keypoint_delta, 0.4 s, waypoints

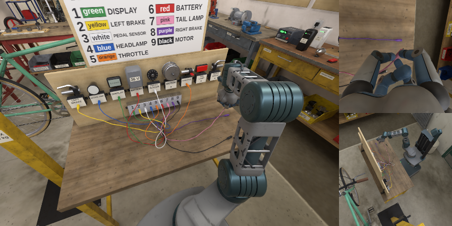R 328 519 612, 26 92 31, 88 -10 -46, 1, tips 0 -13 158, 25 0 159, 0 7 155, 23 0 98. Base. Head -27 43. Camera 671, 0 69 73, 100 0 0

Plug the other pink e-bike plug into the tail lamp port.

R494483504474493525470495539t500505498i499500500m500495497r500500501 B500500500 E501500
